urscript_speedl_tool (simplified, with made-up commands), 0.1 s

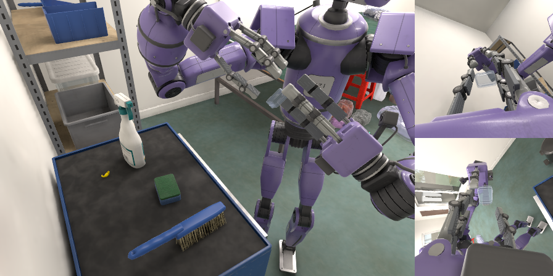R 110 238 508, 74 56 -37, -53 83 19, 62. L 168 253 462, -66 -46 59, 42 43 80, 46. Camera 680, 0 61 79, 100 0 0

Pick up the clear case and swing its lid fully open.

right: speedl(in_tool([0.002, -0.020, 0.008, 0.13, 0.18, 1.04]), a=5)
right: rq_move(132)
left: speedl(in_tool([0.000, 0.000, 0.000, 0.00, 0.00, 0.00]), a=5)
left: rq_move(181)
